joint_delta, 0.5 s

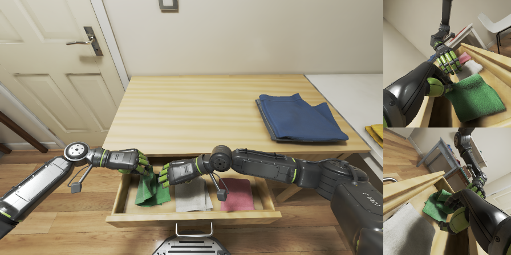R joints 50 31 -84 107 82 -34 -52, 330 70 768, 14 35 -93, -29 91 30, 45, tips 15 17 124, 21 77 125, 4 77 125, -13 78 122, -27 79 109. L joints 10 53 -26 101 118 -64 -86, 359 175 793, 5 -49 -87, 2 87 -49, 0, tips 16 -40 126, 22 -54 127, 1 -51 127, -13 -47 122, -28 -49 110. Torso joints 380. Base. Head 0 49. Camera 100 1 1346, 66 0 -75, 0 -100 0

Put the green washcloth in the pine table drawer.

R530424508478322424757501t500500500i500500500m500500500r500500500l500500500 L511569520529490480543500t504460479i497523489m504512493r500500500l500500500 B500500500 E500500
